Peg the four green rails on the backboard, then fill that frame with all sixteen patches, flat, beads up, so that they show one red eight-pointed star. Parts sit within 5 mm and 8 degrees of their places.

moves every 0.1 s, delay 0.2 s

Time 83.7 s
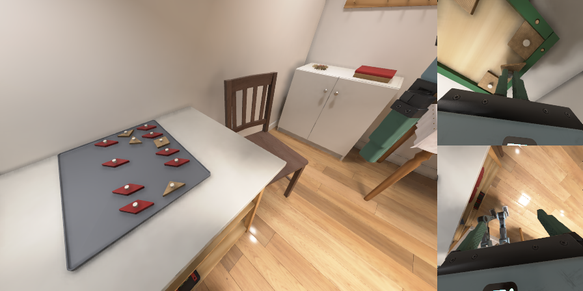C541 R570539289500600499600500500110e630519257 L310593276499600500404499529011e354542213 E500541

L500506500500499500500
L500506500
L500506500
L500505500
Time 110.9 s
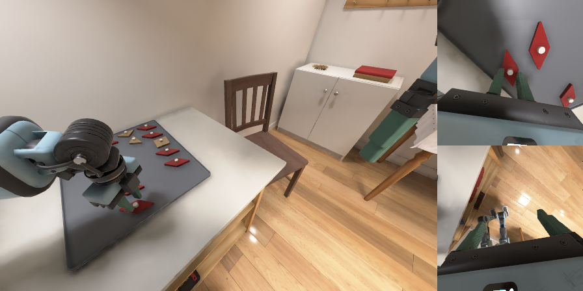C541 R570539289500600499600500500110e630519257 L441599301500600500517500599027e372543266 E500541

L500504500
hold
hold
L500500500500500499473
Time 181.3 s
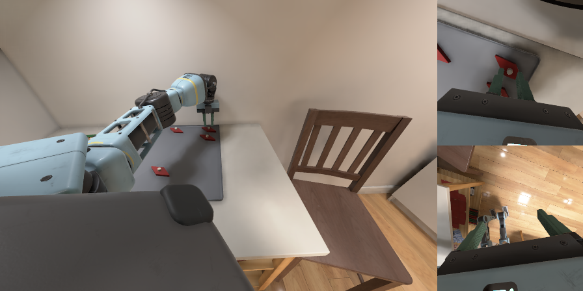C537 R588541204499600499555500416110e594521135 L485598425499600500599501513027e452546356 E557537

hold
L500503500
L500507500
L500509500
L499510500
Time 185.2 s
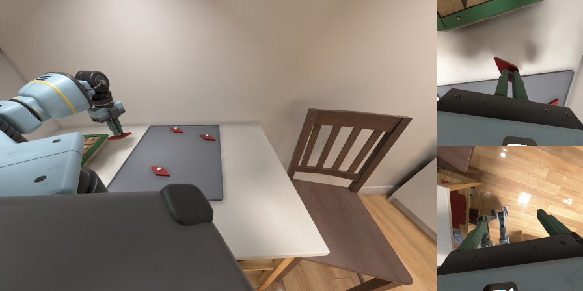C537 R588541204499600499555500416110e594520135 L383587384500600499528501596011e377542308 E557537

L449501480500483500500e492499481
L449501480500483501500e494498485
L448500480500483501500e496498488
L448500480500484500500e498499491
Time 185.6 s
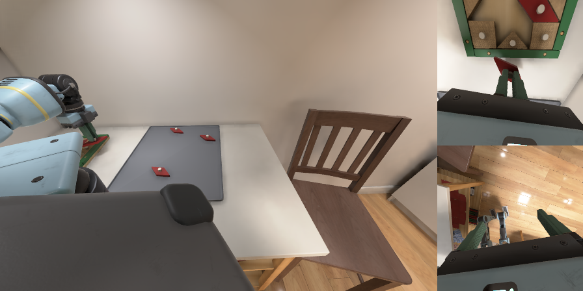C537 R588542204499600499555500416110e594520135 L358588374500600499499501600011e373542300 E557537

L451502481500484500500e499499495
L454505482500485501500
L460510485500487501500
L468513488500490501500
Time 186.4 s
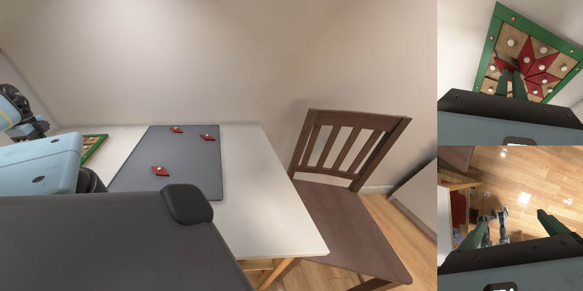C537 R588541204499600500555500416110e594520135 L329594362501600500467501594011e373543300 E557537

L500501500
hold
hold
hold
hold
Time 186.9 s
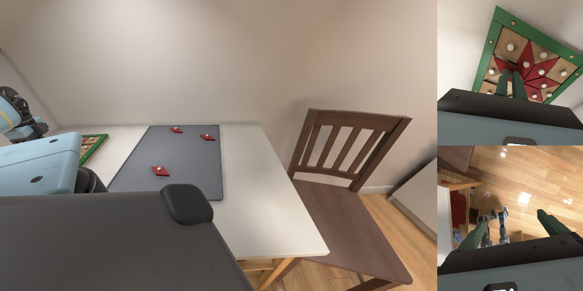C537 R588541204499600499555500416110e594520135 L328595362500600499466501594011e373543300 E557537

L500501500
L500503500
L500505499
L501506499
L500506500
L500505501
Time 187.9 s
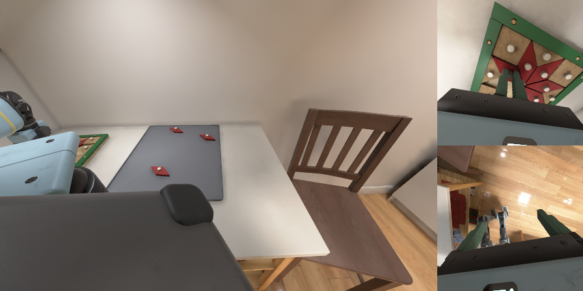C537 R588541204499600499555500416110e594520135 L328599362500600499466501594011e373545300 E557537

hold
L500501500
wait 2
L500501500500500500516
hold
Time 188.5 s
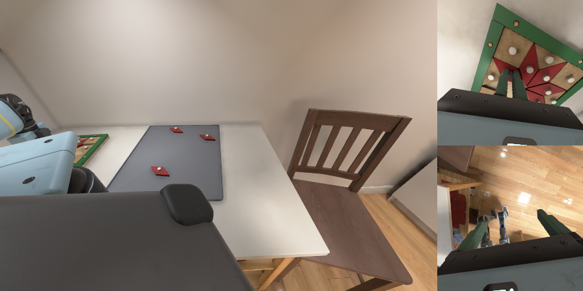C537 R588541204499600500555500416110e594520135 L328600361500600499466501594011e373546299 E557537

hold
hold
L500499500
L500496500
L502490500e500498497
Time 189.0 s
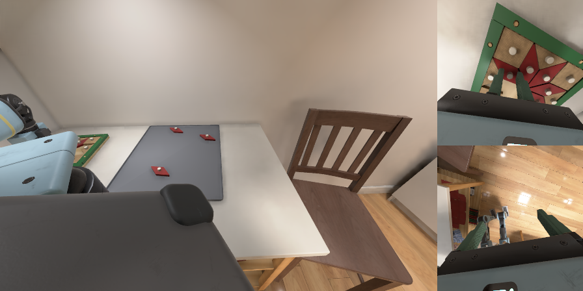C537 R588541204499600499555500416110e594520135 L328600361500600499466501594027e373546299 E557537

L510480499500499500500e497494491
L519474497500497500500e495490483
L532478495499495500500e494492476
L545486493499494500500e494498470
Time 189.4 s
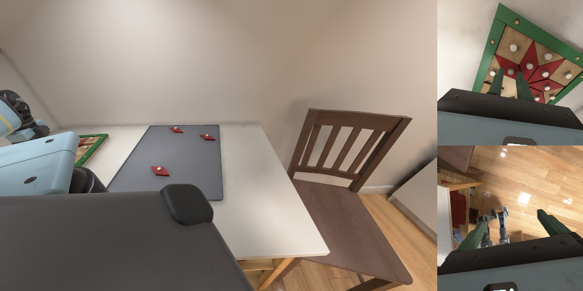C537 R588541204500600499555500416110e594520135 L332593361500600500464500593027e372543295 E557537

L552494493500493500500e494502473
L553499493500492500500e496504478
L554500493500492499500e498507481
L555501492500493499500e499523489
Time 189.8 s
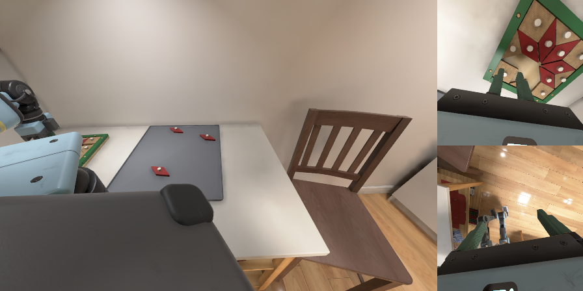C537 R588541204500600499555500416110e594521135 L353589358499600500454500589027e369543284 E557537

L555501492500493499500e501536496
L554500493500492499500e503533502
L554501493500492499500e502512503
L555500494500492499500e499489501
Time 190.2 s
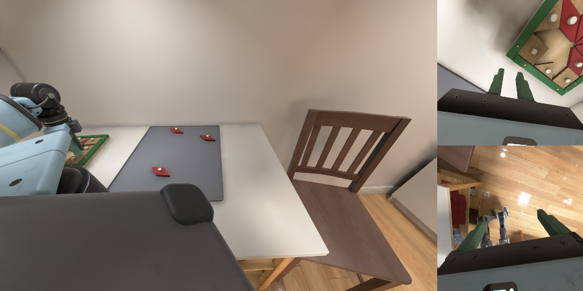C537 R588542204500600499555500416110e595521135 L373590355499600500446499584027e370555281 E557537

L554500493499492499500e498480503
L554500493499492499500e500478510
L555501493500493499500e501479512
L555501493500493500500e502488518
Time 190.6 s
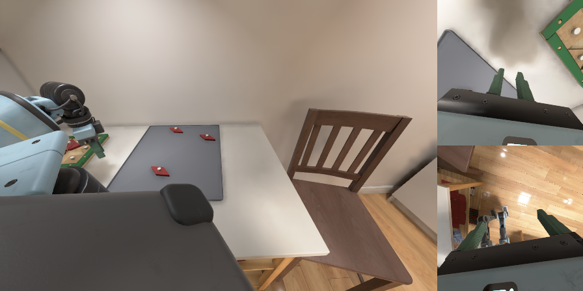C537 R588542204500600500555500416110e594521135 L399589352499600500436499576027e369548282 E557537

L554500493500492500500e504496525
L554502493500492499500e506498529
L551507493500493499500e509499532
L546511494500494499500e510500531
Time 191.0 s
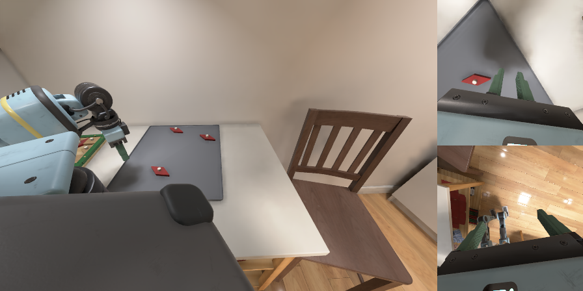C537 R588541204500600499555500416110e594521135 L422589349499600501427499569027e371544292 E557537

L538514496500494499500e510500528
L530516496499495500500e508501524
L521513497500497500500
L513510498
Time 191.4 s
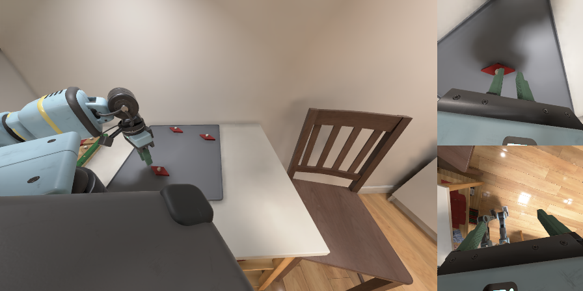C537 R588541204500600500555500416110e594520135 L439595347499600500422499563027e375544305 E557537

L506505499500499499500
L502502500
hold
hold
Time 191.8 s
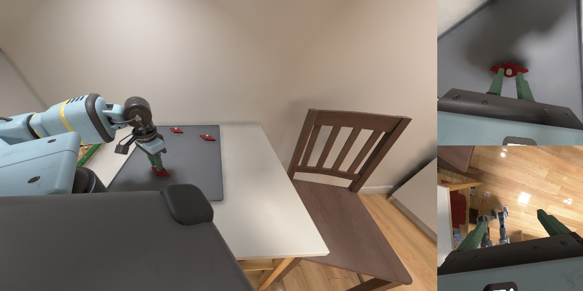C537 R588542204499600499555500416110e594521135 L443598347500600501421499561027e376544308 E557537

hold
L501503501
L501507501
L501510500
L500510500
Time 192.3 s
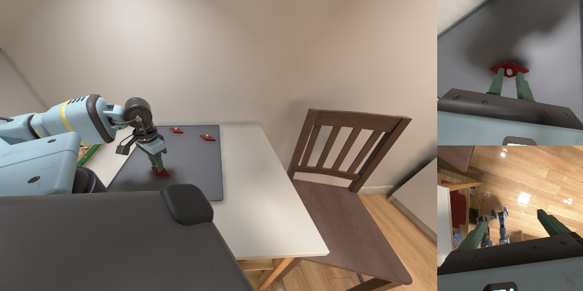C537 R588542204499600499555500416110e594521135 L443600347500600501421500561027e376544308 E557537

L500507500
L500504500
hold
hold
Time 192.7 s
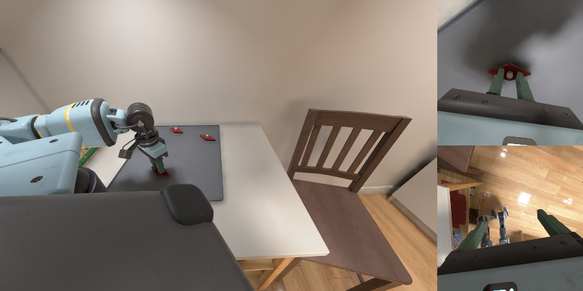C537 R588542204499600500555500416110e594521135 L443603347500600501421500561027e376544308 E557537

L500500500500500500473
hold
hold
hold
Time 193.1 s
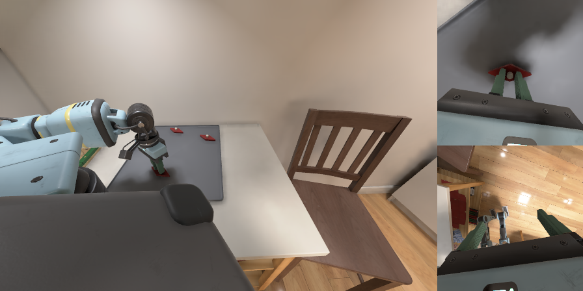C537 R588542204499600499555500416110e594521135 L443603347500600501421500561012e376544308 E557537

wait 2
L500496500
L498490501
L491480502500501500500e495502491
L481472503500503500500e494501485
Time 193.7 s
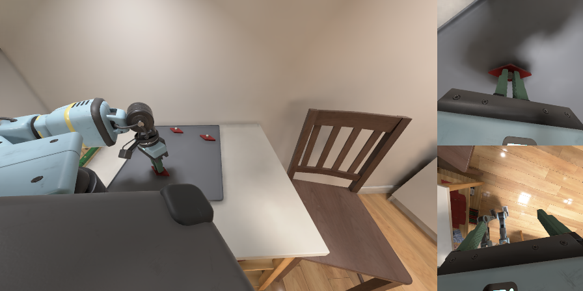C537 R588542204499600499555500416110e594521135 L443601347500600501421500561011e376544308 E557537

L468471505500505500500e490502476
L456477507500507500500e489500469
L449487508500508500500e490501467
L447495509500508501500e492503470
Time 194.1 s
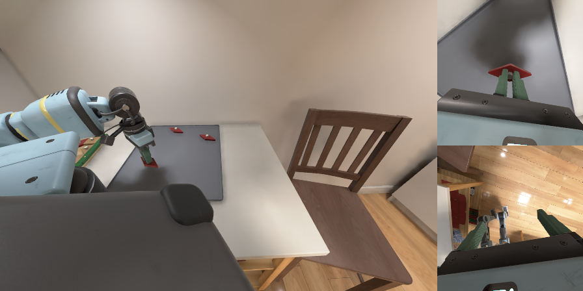C537 R588541204499600499555500416110e594520135 L427589349500600501426500568011e373544298 E557537

L445499509500508501500
L446500509500508500500
L445500509500509500500e497501481
L446500509500509501500e498502487
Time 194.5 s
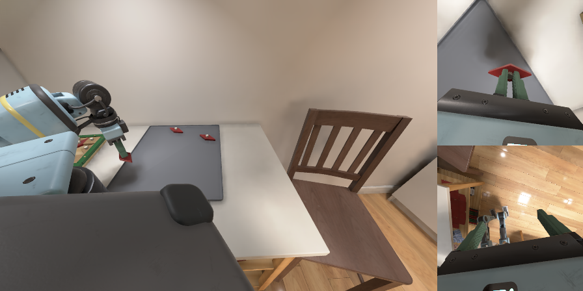C537 R588541204499600500555500416110e594520135 L404588353501600500435500576011e370545286 E557537

L446501509500509501500e499501492
L446501509500508501500e499499494
L446500509500508501500e500498499
L446500510501509500500
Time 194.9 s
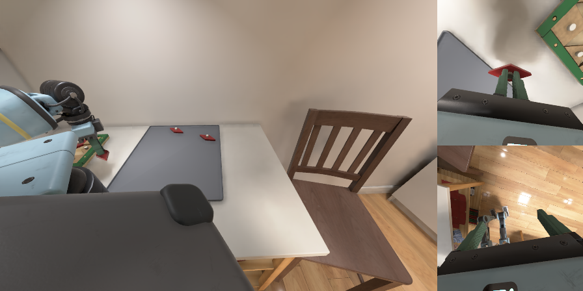C537 R588542204499600499555500416110e594521135 L383588356500600500444501583011e369545281 E557537

L447500510501509500500
L447500510500509501500
L449502510500508501500e503498515
L453505509500507501500e503500519
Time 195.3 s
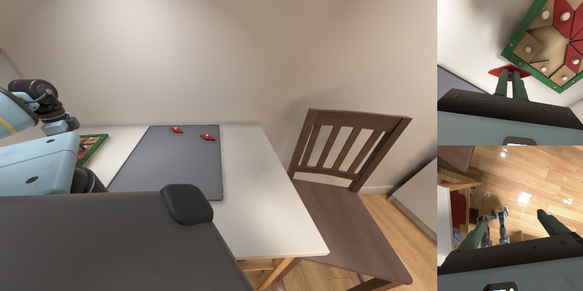C537 R588541204499600500555500416110e594520135 L357588360500600499456501590011e370543284 E557537

L460510508500506501500e504502517
L468513507501506501500
L478513505
L487509504500502501500
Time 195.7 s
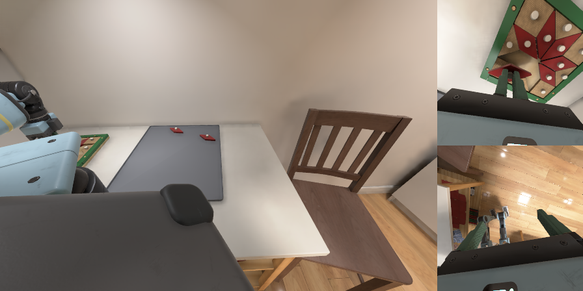C537 R588541204499600499555500416110e594520135 L342592362500600499463501593011e371544292 E557537

L494506502
L497503501500501500500
hold
hold
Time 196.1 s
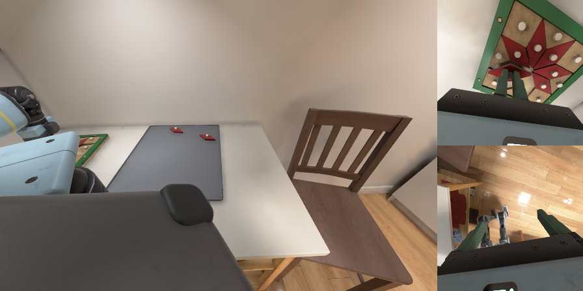C537 R588541204499600500555500416110e594520135 L338595363500600499465501594011e371545294 E557537

hold
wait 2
L500501501
L500504501
L501506501
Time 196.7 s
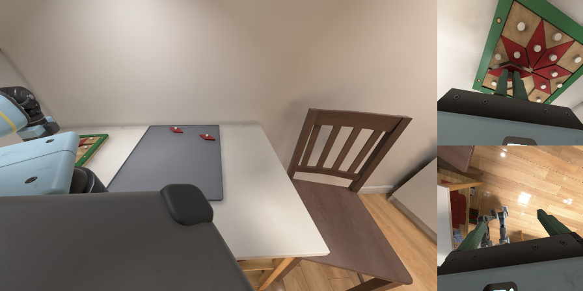C537 R588541204499600500555500416110e594520135 L338595363500600499466501594011e372545295 E557537

L500506500
L500505500
L500505499
L500506500
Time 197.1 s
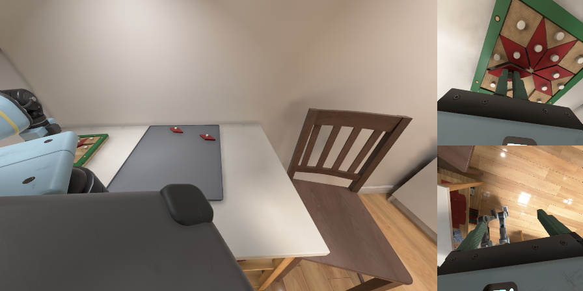C537 R588541204499600499555500416110e594520135 L338597363500600499466501594011e372546295 E557537

L501506499
L502505498
L501503498
L500502499
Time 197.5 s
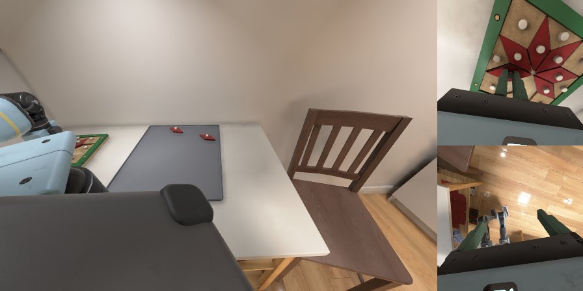C537 R588541204499600499555500416110e594520135 L338600363500600499466501594011e371547294 E557537

hold
hold
L500500500500500500516
hold
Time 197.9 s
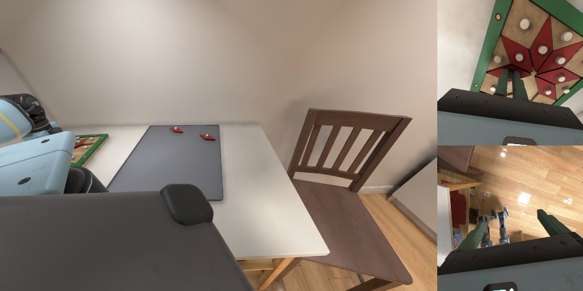C537 R588541204499600499555500416110e594520135 L338600363500600499466501594011e371547294 E557537

hold
hold
hold
L500497500
L501492500
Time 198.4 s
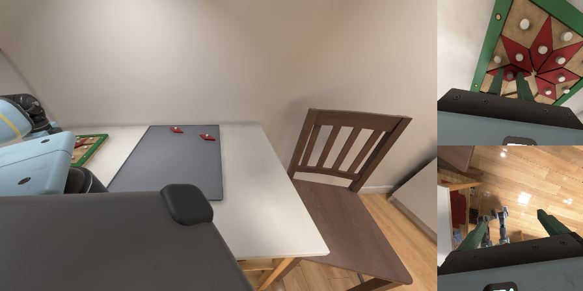C537 R588541204499600499555500416110e594520135 L338600363500600499466501594027e371547294 E557537

L507483502
L515475504e500491497
L529476508e499492499
L541483512e500496499
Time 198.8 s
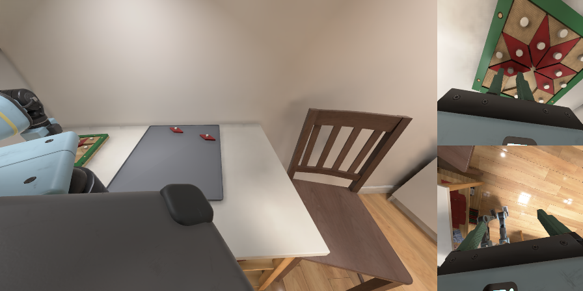C537 R588541204499600499555500416110e594520135 L343592364500600500466500594027e371544293 E557537

L549492514e501499501
L552497514e502502505
L552499514e502502509
L553500515e503501512
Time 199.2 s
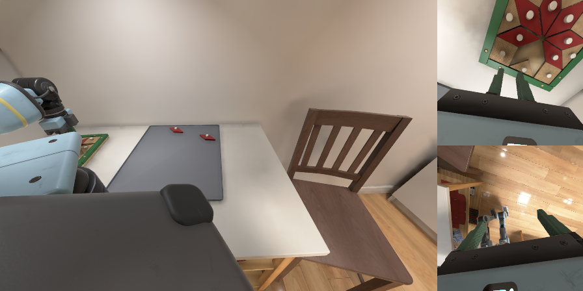C537 R588540204499600499555500416110e594520135 L364588370499600500466500594027e371543294 E557537

L553500515e505501517
L552501515e507502520
L552500515e508502522
L553500515e509500523
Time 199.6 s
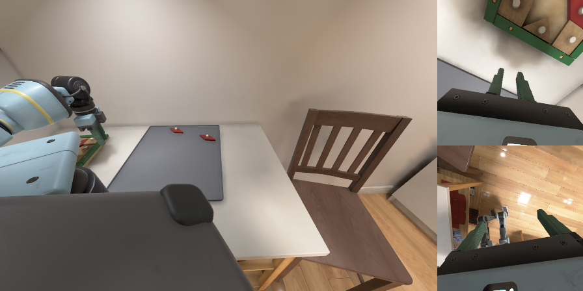C537 R588541204499600499555500416110e594520135 L383589376499600500465500594027e373544300 E557537

L553500515e511499525
L553500515500500500500e514499528
L553500515e516500529
L552500514e518500530
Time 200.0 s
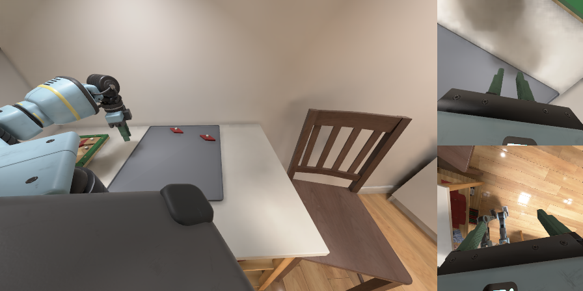C537 R588541204499600499555500416110e594521135 L406589383500600500465500594027e378544312 E557537

L552499515e520500530
L552500515e523500531
L552500515e525499530
L552500514e528499530
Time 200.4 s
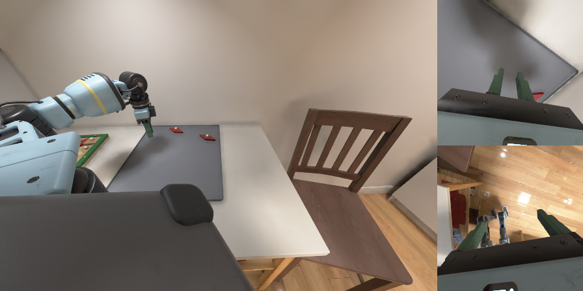C537 R588541204499600499555500416110e594521135 L432589390500600500465500594027e387544325 E557537

L552500514e531500530
L553499515e534501529
L552500515
L552501515
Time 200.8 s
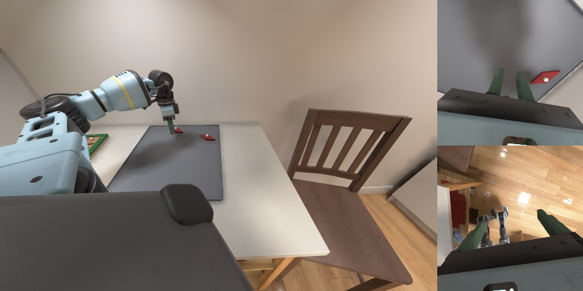C537 R588541204499600499555500416110e594520135 L451589396499600500465500594027e401543339 E557537

L550504514
L547509513
L540513511
L532516509
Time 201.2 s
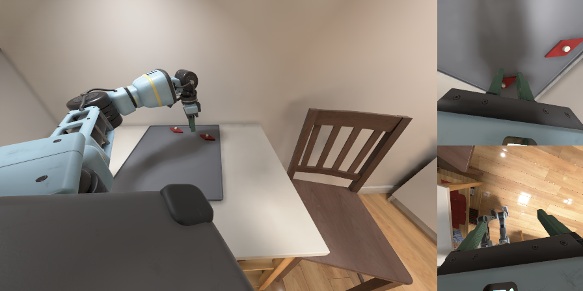C537 R588541204500600499555500416110e594520135 L475591402499600500465500594027e418544349 E557537

L522515507
L515511504
L508506502
L503503501
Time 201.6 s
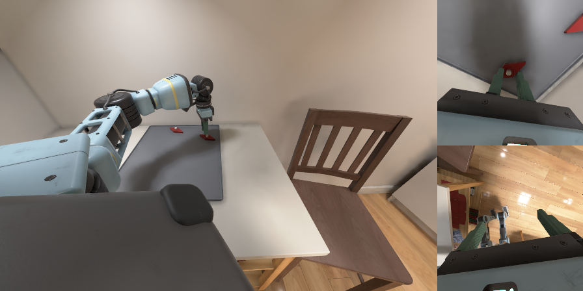C537 R588541204499600499555500416110e594520135 L483597405499600500465500594027e427546353 E557537

hold
hold
L500500500
hold
hold
